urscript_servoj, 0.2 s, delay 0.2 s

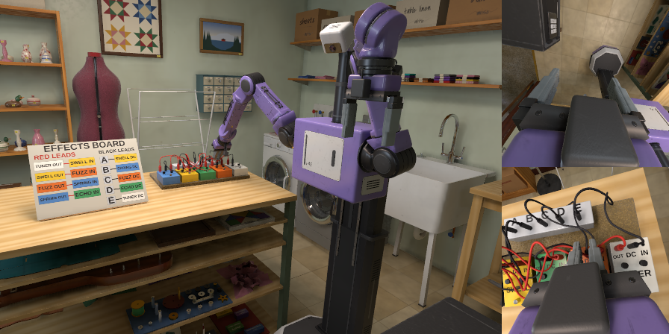R joints 158 37 -73 103 27 3 -9, 157 -804 978, -2 -64 -77, -100 3 0, 17. L joints 170 -20 -47 93 59 -115 -6, 384 394 1304, 0 0 -100, 0 -100 0, 94. Torso joints 774. Base. Camera 947 855 1413, -50 -82 -26, -86 51 3
servoj([2.7650, 0.6450, -1.2807, 1.7968, 0.4680, 0.0454, -0.1597]) # right
rq_move(209) # right
servoj([2.9630, -0.3460, -0.8139, 1.6254, 1.0356, -2.0125, -0.1111]) # left
rq_move(0) # left
set_torso([0.774])
set_base([0.000, 0.000, 0.0000])

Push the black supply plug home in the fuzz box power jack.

servoj([2.7085, 0.5263, -1.2995, 1.7840, 0.5353, -0.1291, -0.0777]) # right
rq_move(193) # right
servoj([2.9624, -0.3471, -0.8127, 1.6248, 1.0365, -2.0128, -0.1094]) # left
set_base([0.000, 0.000, -0.0001])
